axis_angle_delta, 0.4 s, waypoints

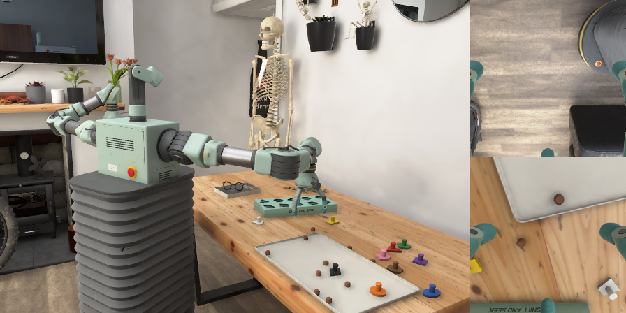R 369 -548 111, 0 0 -100, -30 95 0, 122, tips 0 -69 147, 60 34 147, -60 34 147. L 277 458 287, 0 0 -100, 0 -100 0, 142, tips 0 82 147, 71 -41 147, -71 -41 147. Base. Camera -958 -1070 609, 82 53 -21, 55 -84 2

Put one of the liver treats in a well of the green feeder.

right position: -5.0 -3.0 -4.4; rotation: 0.00 -0.01 -1.00 15.4; gripper: 9.3; thumb: 0.0 1.0 0.0; index: -1.6 -0.9 0.0; middle: 1.6 -0.9 0.0
left position: 0.0 0.0 0.0; rotation: -0.10 -0.99 0.03 0.1
base: 0.0 0.0 0.0
